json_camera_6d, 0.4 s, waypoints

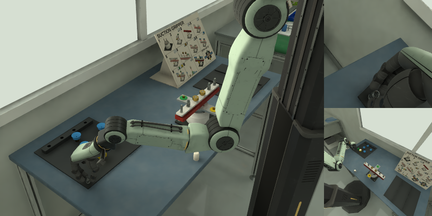R -266 247 1185, 1 82 57, -95 -16 25, 15, tips 19 40 149, 31 73 150, 8 73 150, -13 48 79. Base. Camera 916, -1 -82 -57
{"arm": {"position": [-0.266, 0.247, 1.185], "rotation": [-0.297, 0.549, -0.781, -0.955, -0.164, 0.248], "gripper": 0.015, "thumb": [0.019, 0.040, 0.149], "index": [0.031, 0.073, 0.150], "middle": [0.008, 0.073, 0.150], "ring": [-0.013, 0.048, 0.079]}, "base": [0.000, 0.000, 0.000]}

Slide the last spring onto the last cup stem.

{"arm": {"position": [-0.266, 0.250, 1.188], "rotation": [-0.303, 0.545, -0.782, -0.953, -0.172, 0.249], "gripper": 0.000, "thumb": [0.020, 0.047, 0.147], "index": [0.030, 0.069, 0.150], "middle": [0.008, 0.069, 0.149], "ring": [-0.013, 0.048, 0.076]}, "base": [0.001, 0.000, 0.001]}
